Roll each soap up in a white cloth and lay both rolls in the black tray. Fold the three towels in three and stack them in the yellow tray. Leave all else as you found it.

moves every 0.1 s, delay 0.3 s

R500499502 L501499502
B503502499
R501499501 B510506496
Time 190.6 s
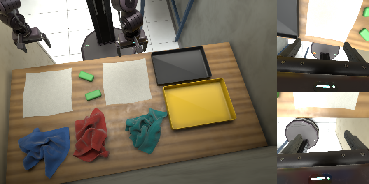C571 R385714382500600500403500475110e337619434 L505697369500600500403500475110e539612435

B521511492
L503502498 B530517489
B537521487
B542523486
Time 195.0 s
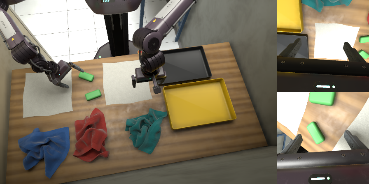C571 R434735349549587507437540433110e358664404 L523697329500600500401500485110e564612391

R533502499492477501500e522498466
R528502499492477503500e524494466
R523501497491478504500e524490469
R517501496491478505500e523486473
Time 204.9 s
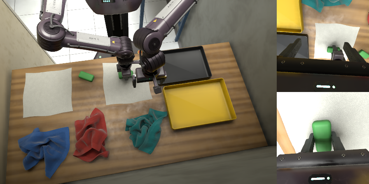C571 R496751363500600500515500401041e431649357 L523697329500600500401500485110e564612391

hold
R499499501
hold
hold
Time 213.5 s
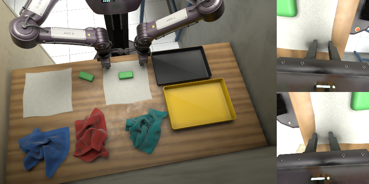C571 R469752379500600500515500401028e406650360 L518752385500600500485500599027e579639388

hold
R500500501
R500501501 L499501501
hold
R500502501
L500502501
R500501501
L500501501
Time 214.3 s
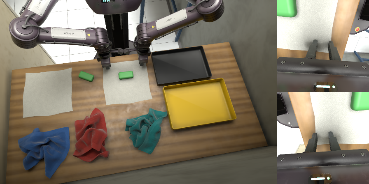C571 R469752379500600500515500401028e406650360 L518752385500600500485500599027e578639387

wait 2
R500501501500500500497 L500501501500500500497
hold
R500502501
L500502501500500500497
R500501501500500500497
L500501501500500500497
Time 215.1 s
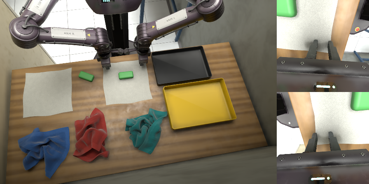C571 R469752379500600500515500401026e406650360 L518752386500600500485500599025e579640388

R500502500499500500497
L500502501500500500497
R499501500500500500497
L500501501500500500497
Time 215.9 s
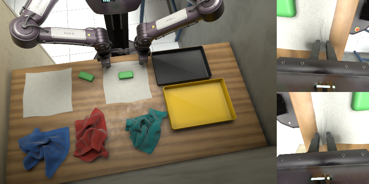C571 R469752379500600500515500401015e406650360 L518752386500600500485500599015e579640388

R499502500500500500497
L500502501500500500497
R500501500500500500497
L500502500500500500497
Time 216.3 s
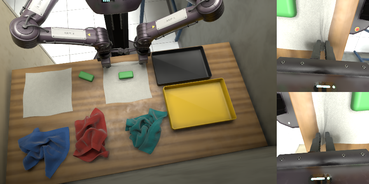C571 R469752379500600500516500401008e406650360 L518752386500600500485500599010e579640388

R499502500
hold
L500501501
hold
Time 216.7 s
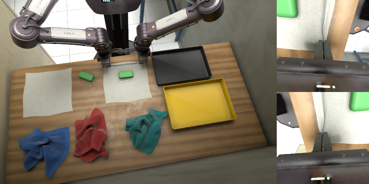C571 R469752379500600500516500401002e406650360 L518752386500600501486499599002e579640388

L500502501499500500507
hold
hold
hold
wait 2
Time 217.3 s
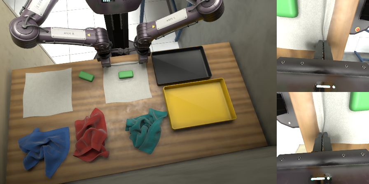C571 R469752379500600500516500401002e406650360 L518752386500600500486500599002e579640388

L500501501
hold
hold
hold
L500501500500500499490
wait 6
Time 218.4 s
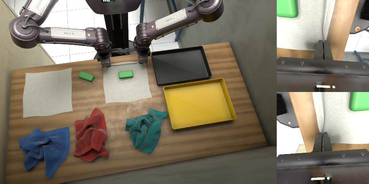C571 R469752379500600500516500401002e406650360 L518752386500600500486500599002e578640387

R500500500 L500500500501499500500
R500498499501501500500 L500498500502499501500
R500494498503501500500 L500494500503500501500
R500490498504500501500 L500490499503500501500
R500488497505500501500 L501487498505500501500
R501487496506500501500 L501486497506500501500
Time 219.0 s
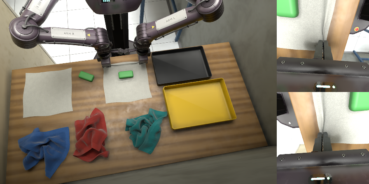C571 R469752379500600501515501401002e406650360 L518752385500600502485498599002e579640388

R501487494507500502500 L501487495507500501500
R501487493507500502500 L501488494508500501500
R501489492508500501500 L501489492509500501500
R502490491509500501500 L501490491509500501500
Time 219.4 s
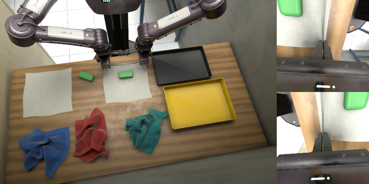C571 R469746377499599510515510402002e404647361 L519746384498599510485490598002e581636390

R502491490509500502500 L501491491509500502500
R502493490509500502500e512491498 L502493490509500502500
R502495490510500502500e513487497 L502495490510500502500
R502495489510500502500e516492497 L502495490510500501500
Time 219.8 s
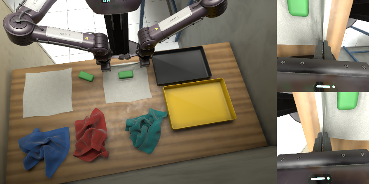C571 R470742373497598521514521403002e404645361 L519742380497598522485478596002e580635389

R502497489510500502500e516498496 L502497489510500501500
R501500489510500501500e520498497 L502500489510500502500
R501502489510500501500e523497497 L502502489510500502500
R502503489510500502500e529500497 L502504490510500501500
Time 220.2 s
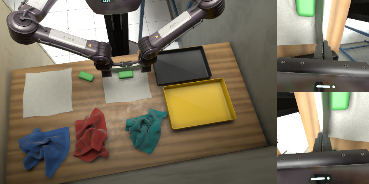C571 R471739368494593536514536408002e410641360 L520739375494593536486463592002e576635387

R501505491510500503500 L502505490510500501500
R501507492510500502500 L502506491510500502500
R501508492510500501500e535509500 L502507492510500502500
R501508493510500502500e541507502 L502508493510500501500
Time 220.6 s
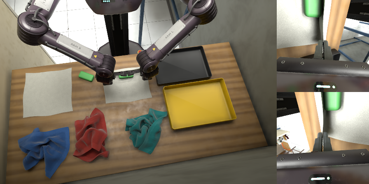C571 R471740362492585552512553416002e423641358 L521740369492585552487447584002e566639381

R500508494508500502500 L501508495509500501500
R500507495506500501500 L501507496507500501500
R500504497505500501500 L500505497505500501500
R500502499503500501500 L500503499
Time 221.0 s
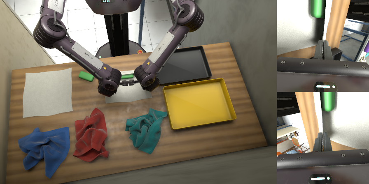C571 R472744358490575565511566425002e437645358 L522744365490575565488434574002e552645376

R500501500
hold
L500499502501500500500
hold
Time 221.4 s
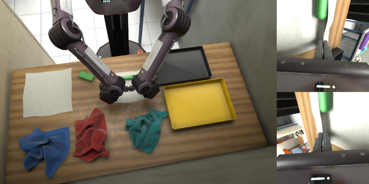C571 R472746356490571570510570430002e444648359 L522746363489571570489429570002e546647375

hold
hold
hold
R499499503 L500500504
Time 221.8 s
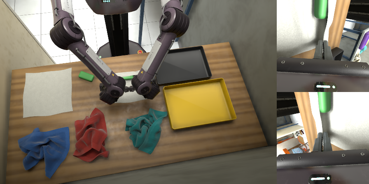C571 R472746356489571570510570430002e444648360 L522746363489570570489429569002e545648375

hold
L500499503
R500500502
hold
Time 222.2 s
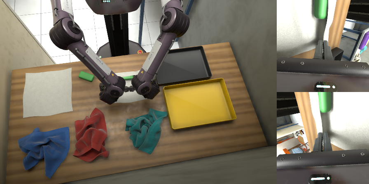C571 R472746356489571570510570430002e444648359 L522746364489570570489429569002e545648375

hold
R499499502
R499499502500500500524 L500499502500500500524
hold
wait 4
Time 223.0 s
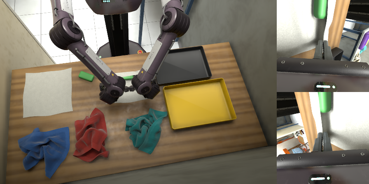C571 R472746356489571570510570430004e444648359 L522746364489570570489429569002e545648375

hold
hold
hold
hold
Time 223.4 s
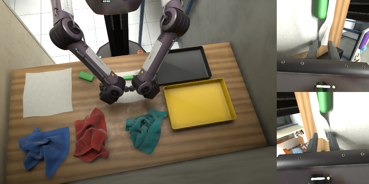C571 R472746356489571570510570430026e444648359 L522746364489570570489429569026e545648375

R499500502498500500524 L500500502498500500524
R499500502496500499500 L500500502496500499500
R499499502493500498500 L500499502493500498500
R499499501490500498500 L500499502489500498500
R499499500488500498500 L501499501487501498500
R500499500486500498500 L501500500485501498500
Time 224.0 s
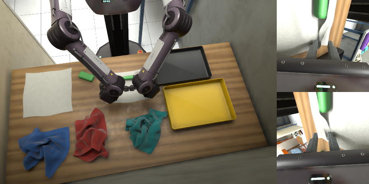C571 R472746356490574567511567427026e438647358 L522746364490573567488432572026e551646376

R500499500485500497500 L500500500484500498500
R500499499484500497500 L500500500484500497500
R499500499485500497500 L500500500485500497500e516491509
R499501499485500497500 L499501499485500498500
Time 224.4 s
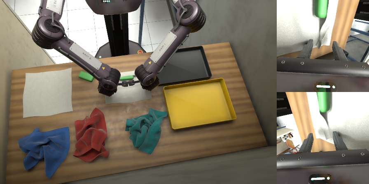C571 R472746356492586551513551415050e424643358 L522746363493586550487449585050e566642380

R500502499485500498500 L500502499485500498500
R500503500485500498500 L500503499484500497500
R500503500485500497500 L500504499485500497500
R500503499486500497500 L500504500486500498500
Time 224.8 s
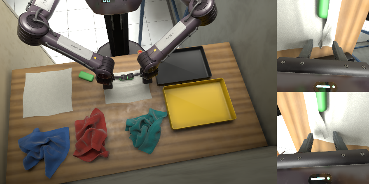C571 R472747355495595532514532406050e417641359 L522747363495595532486468594050e572639384

R499504499488500498500 L500504500488500498500
R500506500491500499500e500499500 L500505500491500498500
R500506500495500499500 L500505500495500499500
R500505501 L500505500498500500500
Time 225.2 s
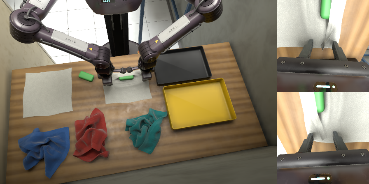C571 R472748354499600507515507401050e411639360 L522749362499600507485493599050e577638387

R499504501499500500500 L500504501
R499502501 L500502501
hold
hold
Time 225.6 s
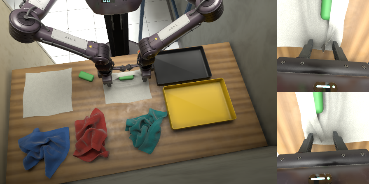C571 R472751354500600501515500401050e411640360 L522751362500600500485500599050e578639387

hold
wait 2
R500499499 L499500500
Le497499498
hold
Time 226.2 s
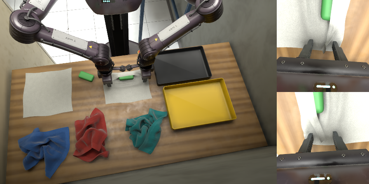C571 R472752354500600500515500401050e411640360 L522752362500600500485500599050e578640387

hold
hold
R500500501500500500460 L500499501500500500490
R500500501500500500460 L500499501500500500490
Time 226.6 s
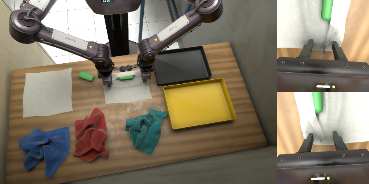C571 R472751354500600500515500401050e411640360 L522752362500600500485500599050e577639387

R500499501500500500460 L500499501500500500490
hold
L500499501499500500490
R500499501500500500465 L500500501499500500490
L500500501500500500490
L499499500500500500490
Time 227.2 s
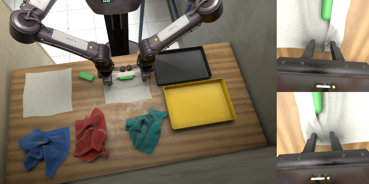C571 R472751354500600500515500401020e411640360 L522752362500600500485500599032e577639387

L499499500500500500490
L500499501500500500490
L500500502500500500494
L500500501500500500495
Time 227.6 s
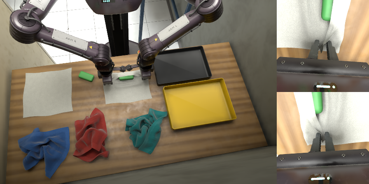C571 R472751354500600500515500401002e411640360 L522752361500600499485501599012e577639387

hold
hold
hold
R500500501
hold
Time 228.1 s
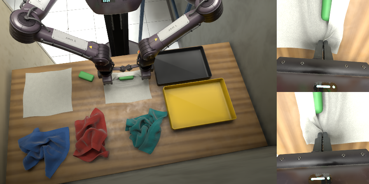C571 R472751354500600500515500401002e411640360 L522751361500600500485500599002e577639387

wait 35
R500499501501500500500 L500499501501500500500
R499497502502500500500 L500497502502500500500
R499494502503500501500 L500495502503500500500
R499492503505500501500 L500492503505500501500
R499491504508500501500 L500490503508500502500
R499491503510499502500 L500490502510500502500
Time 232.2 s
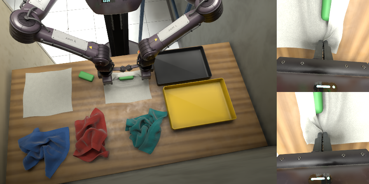C571 R472751354500600502515502401002e411640360 L522751362500600501485499599002e577639387

R499492502512499502500 L500492502512500502500
R500493502514500502500 L500493502514500502500
R499494502514500503500 L500495502515500502500
R499495501514500503500 L500496501515500502500e481502489
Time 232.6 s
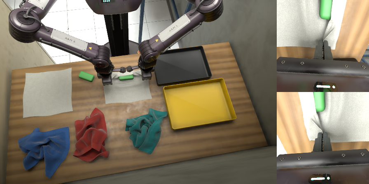C571 R472747355498599513515513402002e412639360 L522747363498599513485487598002e577638387

R500497500515500503500 L500497500515500502500
R500498500515500503500 L500497499514500502500
R500500499515500502500 L500500499514500502500
R500500499515500502500 L501500499515500503500
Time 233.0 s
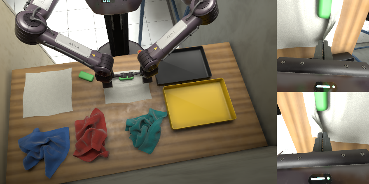C571 R472745355494593537514537408002e420641358 L522745363495593537486462592002e568639382

R500501500515500503500e544510502 L501501500515500503500
R500502499514500503500 L500502500514500502500e455513487
R500501499512500502500 L499502500512500502500
R500500500508500501500e539521510 L499500499507500501500
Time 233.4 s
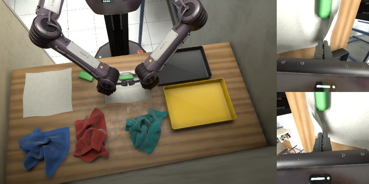C571 R472745354492583555513556418002e429644358 L522745362492583555488444582002e560643378

R500500502 L499499501503500500500
R500500505501500501500e513510505 Le491507498
hold
hold
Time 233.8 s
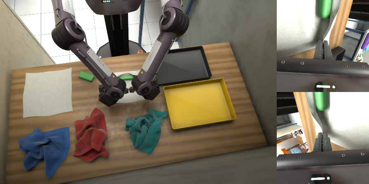C571 R472746353490571570511570430002e448651360 L522746360490572569489430571002e542648375

hold
hold
hold
hold
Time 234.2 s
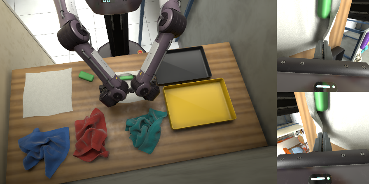C571 R472746353489571570511571430002e449652361 L522745361490571569489430571002e542648375

R498499504
R498499505500500499500 L500499504
hold
hold
hold
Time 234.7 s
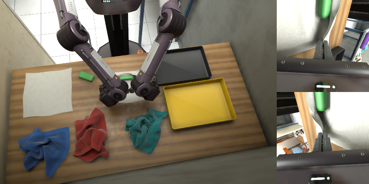C571 R472746354489571570511571430002e448652360 L522745361490571569489430571002e543648375

R498499502 L501500501499500500500
R497499501498500500500e497495500 L502499501498500500500e503497501
R497498500497500500500e494492498 L503498501e503494500
R497498500497501500500e494494499 L503498501498500500500
R497498500e498496498 L503499500498500500500
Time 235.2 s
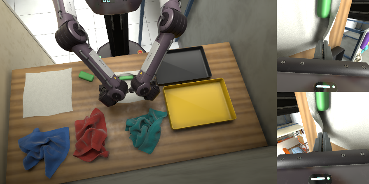C571 R472745354489571570511571430002e447652360 L522746361490572569489430571002e543648375

R497499500498500500500e499497500 L502500500498499500500
R498500501e501498499 L501500502
hold
L500499502
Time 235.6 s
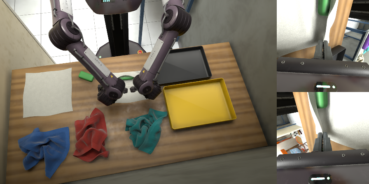C571 R471745352490573567511568427002e443648359 L524745360490574567489433573002e546645375

hold
hold
hold
hold
R500499502
